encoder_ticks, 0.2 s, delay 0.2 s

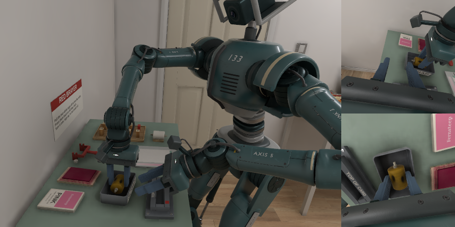R joints 93 -9 -121 60 -71 65 3, 491 75 40, 0 0 -100, 88 -48 0, 37. L joints 56 74 -85 131 7 -36 -109, 458 206 118, 78 -36 -51, -43 -91 0, 42. Torso joints 430. Base. Camera 615 698 520, -38 -85 -37, -92 38 7
3102,1947,677,2731,1244,2787,2078,37,2685,2895,1078,3543,2129,1641,806,42,430,0,0,2048

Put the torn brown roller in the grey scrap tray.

3096,1945,674,2726,1241,2782,2077,52,2685,2894,1078,3542,2129,1641,806,42,430,0,0,2048
